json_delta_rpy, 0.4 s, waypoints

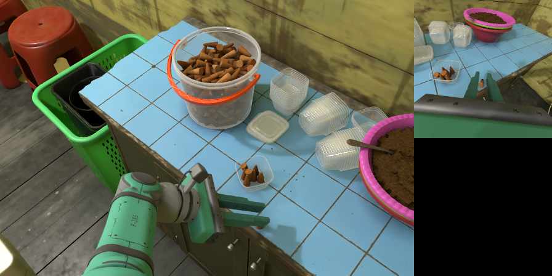R 327 663 53, 49 66 -57, 81 -59 0, 22. Camera 537 349 793, -46 42 -79, 73 68 -7

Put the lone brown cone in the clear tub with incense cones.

{"arm": {"position": {"x": 0.7, "y": 0.8, "z": -4.4}, "grip": 0.15}}
